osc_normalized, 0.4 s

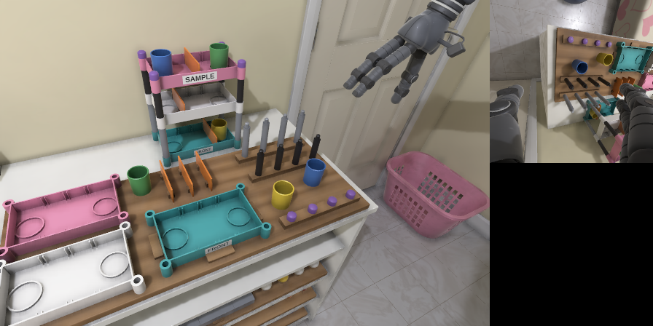R 560 -566 275, 23 28 -93, 30 89 35, 152, tips 0 -92 177, 15 90 178, -15 90 178. Base. Camera 383 116 577, 48 -58 -66, -74 -67 6

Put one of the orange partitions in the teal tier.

[0.084, 0.145, 0.004, 0.184, -0.066, -0.101, -1.00, 0.000, 0.000, 0.000, 0.000, 0.000, 0.000, 0.000, 0.000, 0.000, 0.000, 0.000, 0.000]
